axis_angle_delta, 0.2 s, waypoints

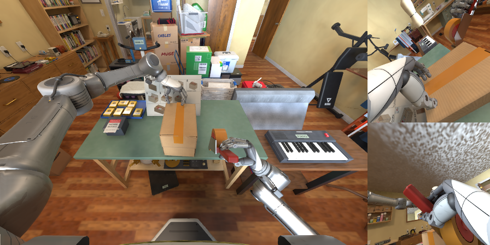R 375 -149 1066, 8 100 -3, 57 -2 82, 16, tips 15 30 134, 24 64 136, 6 61 134, -12 59 130. L 705 46 1044, 0 0 -100, 4 100 0, 61, tips 12 -13 134, 25 -89 135, 6 -89 135, -12 -90 131. Base. Head 0 46. Camera 136 -2 1467, 70 0 -72, 0 -100 0

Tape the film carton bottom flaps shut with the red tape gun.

right position: 5.7 -2.4 1.0; rotation: -0.10 1.00 0.01 7.8; gripper: 0.1; thumb: -0.2 4.2 -1.9; index: -0.3 -2.0 -0.9; middle: -0.1 -1.3 -0.6; ring: 0.1 -0.5 -0.3
left position: -1.2 4.4 1.4; rotation: -0.35 0.93 -0.03 0.4; gripper: 6.0; thumb: 0.0 0.0 0.1; index: 0.0 0.0 0.0; middle: 0.0 0.0 0.0; ring: 0.0 0.0 0.0
base: 0.0 0.0 0.0
